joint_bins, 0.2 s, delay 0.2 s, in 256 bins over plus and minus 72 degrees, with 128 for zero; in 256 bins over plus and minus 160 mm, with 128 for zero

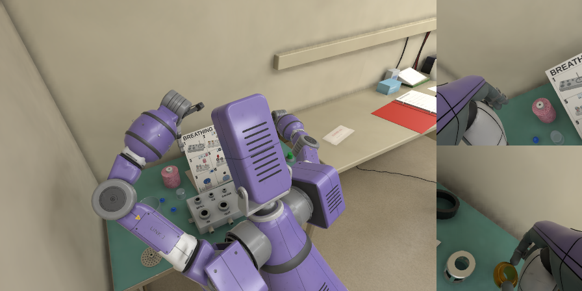R joints 95 59 -50 40 74 -55 -11, 605 -599 32, 0 0 -100, 97 -25 0, 15, tips 17 26 107, 17 67 108, 6 44 66, -10 41 58. L joints 156 28 -79 94 90 -101 67, 486 49 398, 0 0 -100, -100 0 0, 96, tips 15 12 123, 21 -106 124, 4 -106 125, -13 -107 122. Torso joints 387. Base. Camera -171 349 910, 63 -48 -61, -64 -76 -7

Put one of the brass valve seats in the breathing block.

138 128 129 130 124 117 127 0 128 128 128 128 128 128 128 128 127 128 128 128 128 128 128 128 128 128 128 255 128 128 128 128 128 128 128 128 128 128 128 128 128 128 128 128
